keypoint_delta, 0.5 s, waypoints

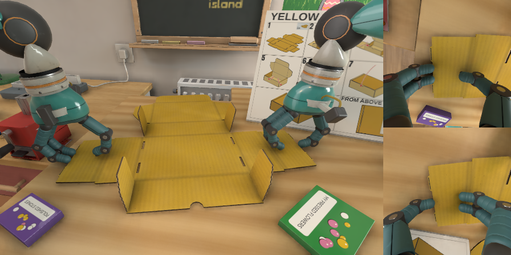R 216 257 332, -9 100 -1, -99 -9 -8, 41, tips 0 -30 131, 12 28 130, -12 28 131. L -222 258 299, 9 100 1, 99 -9 8, 42, tips 0 29 129, 12 -30 132, -12 -30 132. Base. Head 0 32. Camera 265, 0 53 85, 100 0 0

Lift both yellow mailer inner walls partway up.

R483471499482499499513501501t500512494i500500500m500500500 L517470501487501498517500501t500500500i500510496m500510496 B500500500
